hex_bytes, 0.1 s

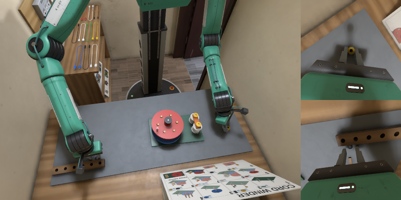R -265 802 213, 0 100 0, -98 0 -21, 29. L 414 817 367, 38 88 -28, -60 0 -80, 20. Base. Camera 851, 0 83 56, 100 0 0

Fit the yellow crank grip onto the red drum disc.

800800800800800800BBE8228177927FD7FF81FFF9800800800
